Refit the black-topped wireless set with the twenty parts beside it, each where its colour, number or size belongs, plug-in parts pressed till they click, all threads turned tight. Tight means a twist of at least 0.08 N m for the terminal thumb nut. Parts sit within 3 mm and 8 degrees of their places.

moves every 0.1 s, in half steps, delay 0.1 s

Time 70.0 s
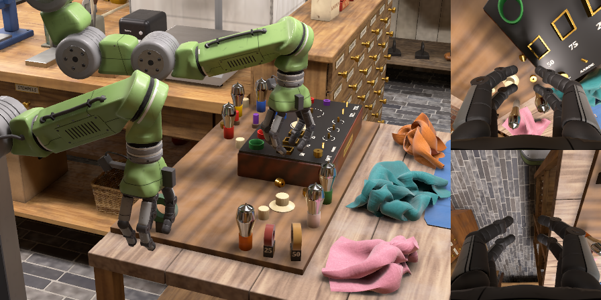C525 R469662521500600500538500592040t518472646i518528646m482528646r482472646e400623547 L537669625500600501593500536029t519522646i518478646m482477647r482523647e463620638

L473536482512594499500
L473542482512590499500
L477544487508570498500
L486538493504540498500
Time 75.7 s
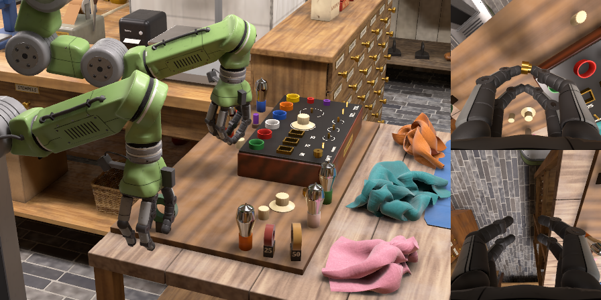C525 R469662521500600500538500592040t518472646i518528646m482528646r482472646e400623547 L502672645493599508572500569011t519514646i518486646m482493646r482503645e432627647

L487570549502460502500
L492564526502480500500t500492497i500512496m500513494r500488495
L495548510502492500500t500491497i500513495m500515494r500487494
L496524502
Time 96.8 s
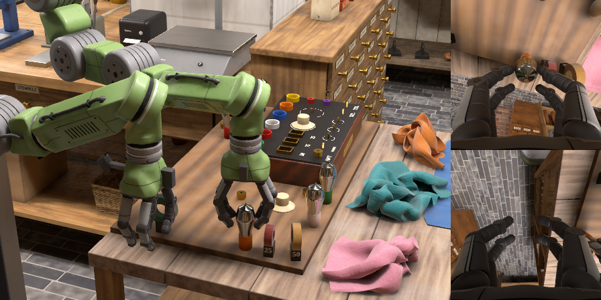C525 R469663521500600500538500592040t518472646i518528646m482528646r482472646e399622547 L512676557500600500599500488037t519526647i518473647m482473647r482525647e454616608

Lt500501500i500501500m500506500r500494500
Lt500501500m500506500r500494500
Lm500506500r500494500
Lm500506500r500494500
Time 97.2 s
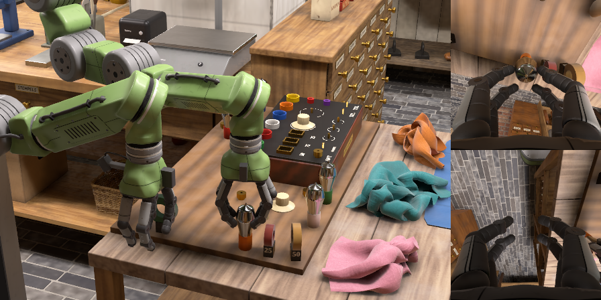C525 R469663521500600500538500592040t518472646i518528646m482528646r482472646e399622547 L512676557500600500599500488037t519527647i518474647m482481647r482517647e454616608

Lm500506500r500494500
Lm500506500r500494500
Lm500506500r500494500
Lm500506500r500494500
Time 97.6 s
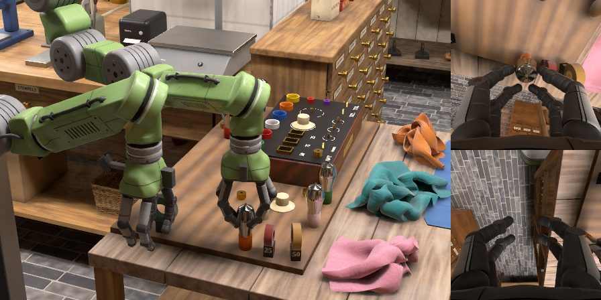C525 R469663521500600500538500592040t518472646i518528646m482528646r482472646e399622547 L512676557500600500599500488037t519527647i518474647m482488647r482511647e454616608

Lm500506500r500494500
Lm500506500
Lt500491497i500513496m500511494r500488494
Lt500475490i500536484m500531479r500469478
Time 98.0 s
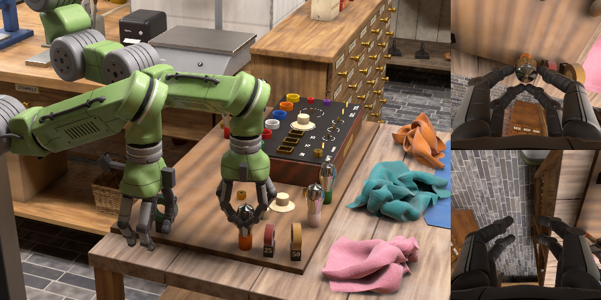C525 R469663521500600500538500592040t518472646i518528646m482528646r482472646e399622547 L512676557500600500599500488035t519526647i518475647m482493647r482506647e454616608

Lt500462480i500551468m500544460r500455459
Lt500460477i500553463m500546456r500454455
L498496502t500460477m500546457r500454456
L498480506i500553463
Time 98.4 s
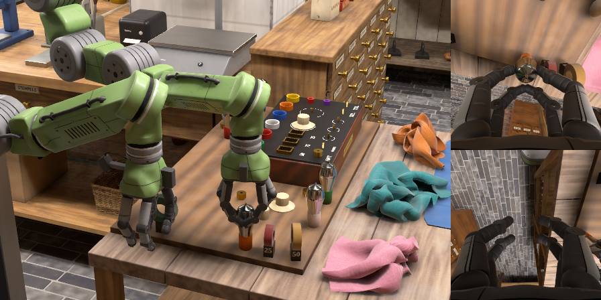C525 R469663521500600500538500592040t518472646i518528646m482528646r482472646e399622547 L512675557500600500599500488030t519523645i518476646m482495645r482504645e454616608

L499462512t499462478
L506448532
L512442561
L517444591
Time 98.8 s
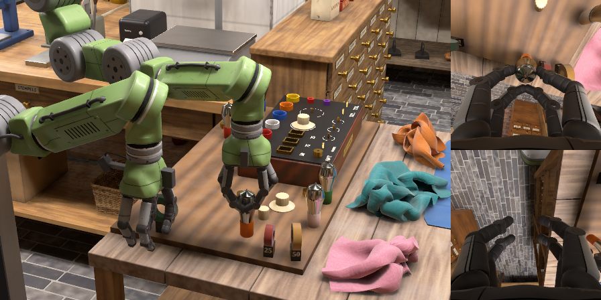C525 R469663521500600500538500592040t518472646i518528646m482528646r482472646e399622547 L513666564500600500599500488030t517523645i518476646m482495645r482504645e453613612

L521448613
L525458626
Re504498498 L526464630e505498556
L526470630e505498554
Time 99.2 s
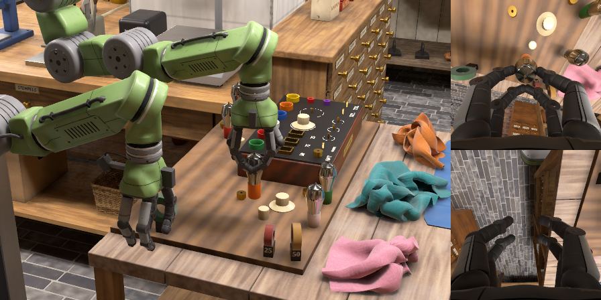C525 R469662521500600500538500592040t518472646i518528646m482528646r482472646e399622547 L518657588500600499599500488030t517523645i518476646m482495645r482504645e452612624

L528472630e507494552
L528476632e511494553
L526478632
L526480632
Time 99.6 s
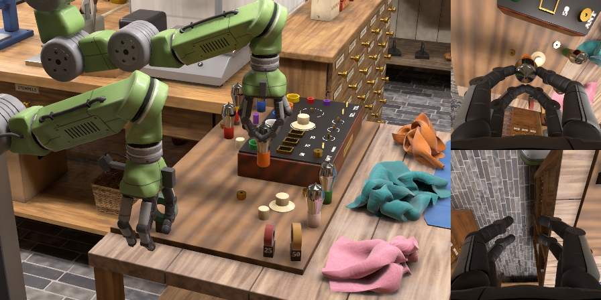C525 R469663521500600500538500592040t518472646i518528646m482528646r482472646e399622547 L524653611500600499599500488030t517523645i518476646m482495645r482504645e453611633

L526480632
L526480632
L524482630
L526484630
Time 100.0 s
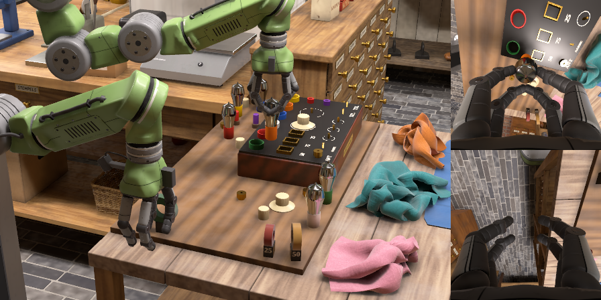C525 R469662521500600500538500592040t518472646i518528646m482528646r482472646e399622547 L530649642500600499599500488030t517523645i518476646m482495645r482504645e457609646

L526486630
L526486630t501462479i499553463
L524488630i499553463
L526490630i499553463
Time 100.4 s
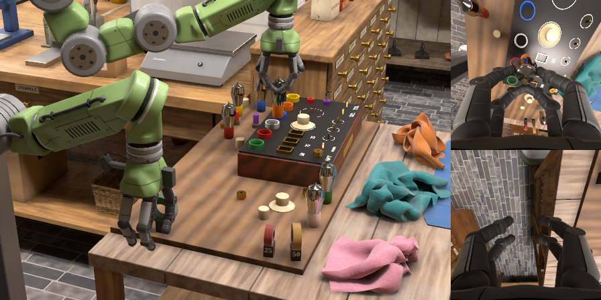C525 R469662521500600500538500592040t518472646i518528646m482528646r482472646e399622547 L536646669499600499599501488030t518523645i518476646m482495645r482504645e463606658

L527494628i499553463
L525498622i498553463
L522504609i498553463
L517512587i498553463
